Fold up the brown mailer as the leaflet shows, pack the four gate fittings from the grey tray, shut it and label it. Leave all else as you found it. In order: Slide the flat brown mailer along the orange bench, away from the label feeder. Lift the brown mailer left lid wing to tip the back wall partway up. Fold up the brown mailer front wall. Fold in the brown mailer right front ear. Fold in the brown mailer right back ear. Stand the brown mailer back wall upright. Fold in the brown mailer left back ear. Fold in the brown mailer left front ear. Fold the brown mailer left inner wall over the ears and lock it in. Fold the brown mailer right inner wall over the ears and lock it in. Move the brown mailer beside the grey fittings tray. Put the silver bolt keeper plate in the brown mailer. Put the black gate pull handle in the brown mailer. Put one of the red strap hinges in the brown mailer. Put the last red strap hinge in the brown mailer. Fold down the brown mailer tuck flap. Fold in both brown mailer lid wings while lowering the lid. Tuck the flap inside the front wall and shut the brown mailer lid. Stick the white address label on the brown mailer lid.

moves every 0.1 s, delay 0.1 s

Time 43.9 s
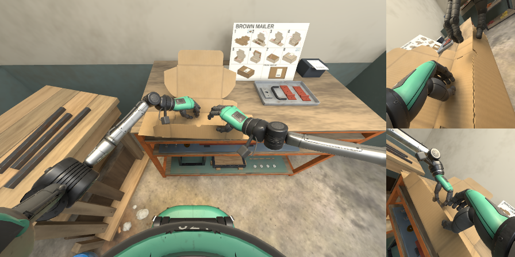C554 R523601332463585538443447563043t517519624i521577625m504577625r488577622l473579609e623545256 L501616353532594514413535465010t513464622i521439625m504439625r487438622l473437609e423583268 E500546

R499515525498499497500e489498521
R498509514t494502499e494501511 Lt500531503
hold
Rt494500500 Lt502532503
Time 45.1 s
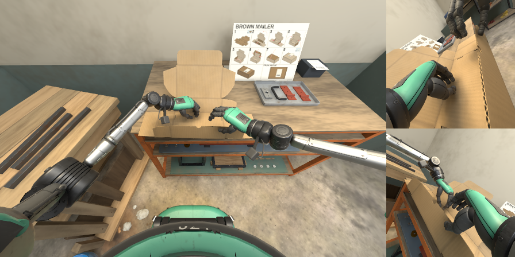C554 R523599328452580535444441558044t510517624i521577625m504577625r488577622l473579609e624546252 L500616354532593514413535465010t515464624i521439625m504439625r487438622l473437609e423583268 E500546

R495500491501495506500t502499501 Lt504533502
R500502492501497505500t503500501 Lt504534502
R499502493501497505500t503501500
R499501493501497506500t503501500e487538467 Lt505534503
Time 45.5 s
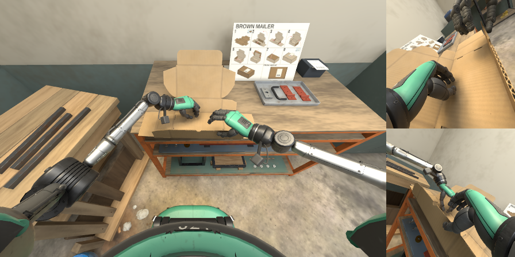C554 R522599324444576533446436555046t513516625i521577625m504577625r488577622l473579609e624555243 L500616354532594514413535465010t515465623i521439625m504439625r487438622l473437609e423583268 E500546

R502503490501497508500e478546458
R506510484501494512500
R507514478502492516500
R505510484503494513500
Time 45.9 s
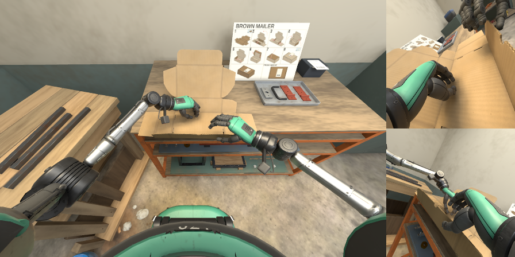C554 R523601318432567530451429550046t515516625i521577625m504577625r488577622l473579609e616573227 L500616354532593514413535465011t515465623i521439625m504439625r487438622l473437609e423583268 E500546

R502504493
hold
R499501502499500500500
hold
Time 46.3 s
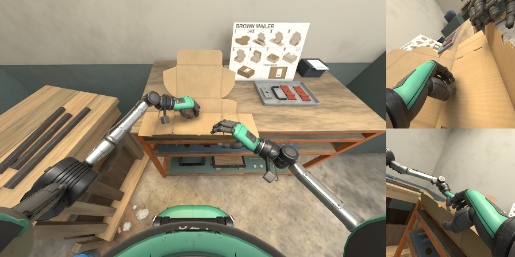C554 R524602314426561529456424547046t515516625i521577625m504577625r488577622l473579609e607581217 L500616354532593514413535465011t515465623i521439625m504439625r487438622l473437609e423583268 E500546

hold
Lt506533503
hold
Re495504497 Lt506532503
Re485511493 Lt506532503
Re476517489 Lt506532504
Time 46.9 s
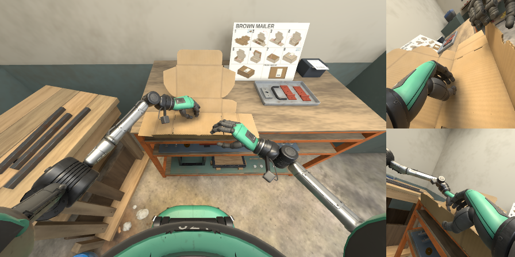C554 R524602314426561529456424547046t515516625i521577625m504577625r488577622l473579609e607582217 L500616354532594514413535465011t515465623i521439625m504439625r487438622l473437609e423583268 E500546

Re470520488 Lt506531504
R500500501e466521488
R500500502500500500500e463520490
R500500502e460519492 Lt506532503
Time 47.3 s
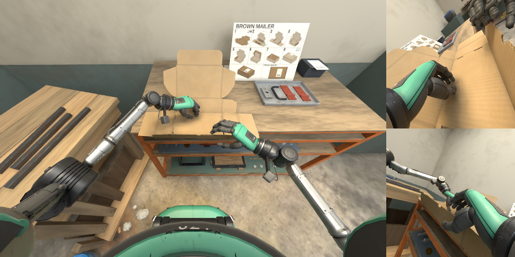C554 R524602314426561529456424547045t515516625i521577625m504577625r488577622l473579609e596589212 L500616354532593514413536465010t515464623i521439625m504439625r487438622l473437609e423583268 E500546

Re458517494
Re465513496
Lt506533503
hold
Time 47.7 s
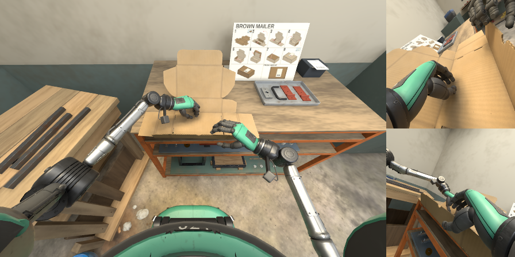C554 R524602314426561529456424547045t515516625i521577625m504577625r488577622l473579609e580596209 L500616354532593514413536465010t516464623i521439625m504439625r487438622l473437609e423583268 E500546

hold
R510502504490506499500
R520504507481513498500
R526504508476516497500 Lt505533502
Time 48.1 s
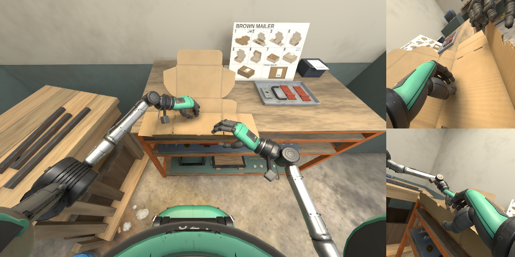C554 R525603315427562528457426551045t515516625i521577625m504577625r488577622l473579609e580596209 L500616354532593514413536465010t516464624i521439625m504439625r487438622l473437609e423583268 E500546

R526504508476517497500 Lt505534502
R525504509476517497500e516492500
R524506509475517497500e510496504
R523507510475516497500
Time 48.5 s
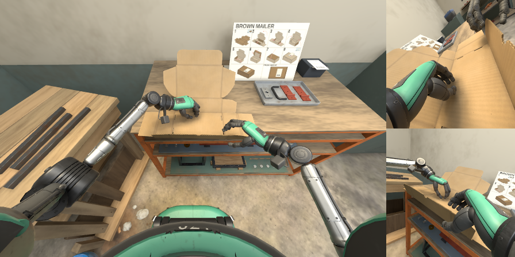C554 R537605318437575520471453583045t515516625i521577625m504577625r488577622l473579609e588592207 L500616354532594514413535465011t515465623i521439625m504439625r487438622l473437609e423583268 E500546

R522510510475516497500
R522511511476517497500
R521511512477517497500
R516507518482513498500
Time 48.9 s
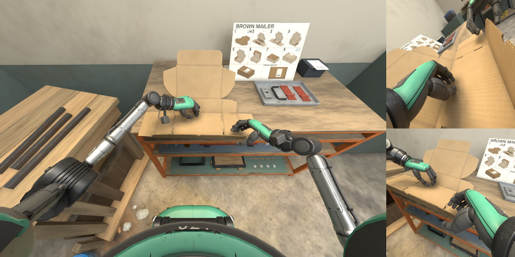C554 R546609321443582507490485598045t515516625i521577625m504577625r488577622l473579609e591592212 L500616354532593514413535465011t515465623i521439625m504439625r487438622l473437609e423583268 E500546

R510501524488508501500
R503498531494504505500
R497495534497501507500
R488494533500500506500
